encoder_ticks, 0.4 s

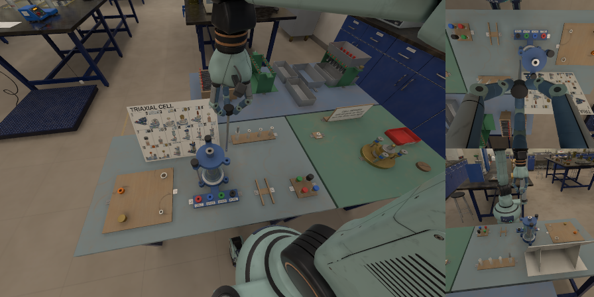R joints -21 -4 95 -3 83 -39, 358 130 445, 0 -1 -100, 49 87 0, 23, tips 0 -20 146, 16 9 146, -17 10 146. Torso joints 304. Base. Camera 41 199 718, 56 -9 -82, -16 -99 0
1804,2004,3131,2019,2996,1608,23,0,-20,146,16,9,146,-17,10,146,304,0,0,2048

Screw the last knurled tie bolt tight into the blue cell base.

1759,1995,3150,2020,2989,1652,8,0,-9,141,3,0,139,-3,1,138,304,0,0,2048
